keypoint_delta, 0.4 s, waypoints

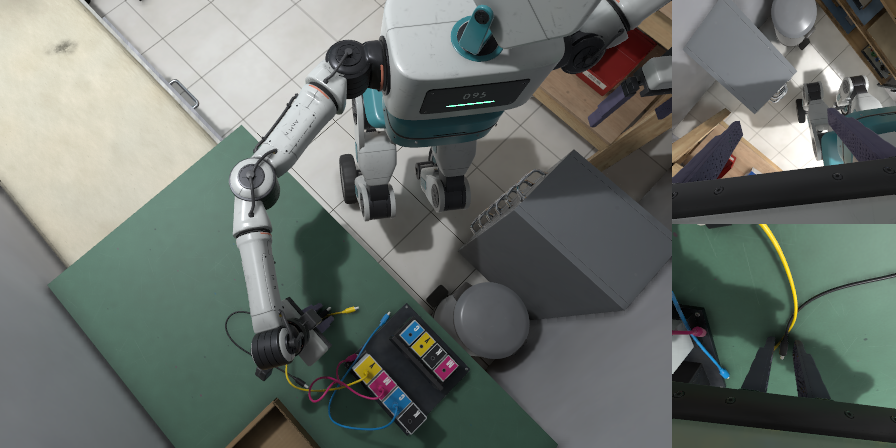R -30 1017 56, 29 92 26, -67 0 74, 28. L 582 792 432, 0 100 0, -99 0 -13, 128. Base. Camera 1038, 0 97 25, 100 0 0

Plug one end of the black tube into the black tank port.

R500502500481500520519500480 L500500501 B500500500
